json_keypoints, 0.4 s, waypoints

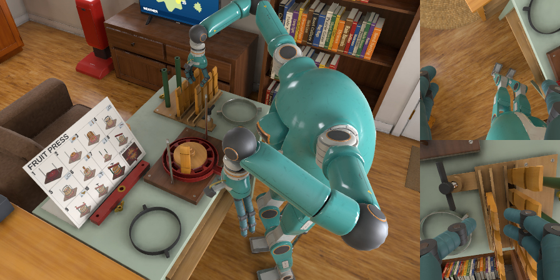R 364 -422 200, 4 -3 -100, 75 -66 5, 34, tips 0 -26 146, 12 25 147, -12 25 147. L 359 358 368, 1 -1 -100, 34 -94 1, 126, tips 0 75 145, 12 -74 147, -12 -74 147. Base. Camera 490 851 1129, -10 -69 -71, -99 14 0
{"right": {"points": [359.3, -418.5, 319.8, 343.8, -403.9, 198.7, 383.9, -439.5, 201.1], "thumb": [0.0, -26.0, 145.7], "index": [11.5, 25.1, 146.7], "middle": [-11.5, 24.6, 146.7]}, "left": {"points": [357.7, 358.9, 487.7, 383.9, 289.4, 368.5, 333.7, 426.6, 367.0], "thumb": [0.0, 75.1, 145.5], "index": [11.5, -74.0, 146.6], "middle": [-11.5, -74.0, 146.6]}, "base": [0.0, 0.0, 0.000]}

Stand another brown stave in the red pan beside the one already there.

{"right": {"points": [355.3, -435.1, 310.9, 339.3, -422.5, 189.7, 381.5, -455.1, 192.5], "thumb": [0.0, -25.4, 145.4], "index": [11.5, 25.2, 146.6], "middle": [-11.5, 24.2, 146.6]}, "left": {"points": [358.1, 359.1, 487.5, 384.2, 289.7, 368.1, 334.1, 426.9, 366.8]}}
